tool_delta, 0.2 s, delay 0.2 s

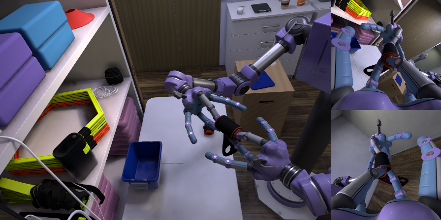R 103 609 530, 54 13 -83, -7 99 11, 3, tips 0 -8 182, 116 0 177, 4 15 182, -115 0 177. L 147 608 460, -54 14 83, -7 -99 12, 3, tips 0 8 182, 115 0 177, 4 -14 184, -116 0 177. Camera 1140, -10 69 71, 99 15 0

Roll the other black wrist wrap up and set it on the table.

R500500500500500500497t500513493i501500500m495480489r500500500 L500500500500500500497t500487493i500500500m496521489
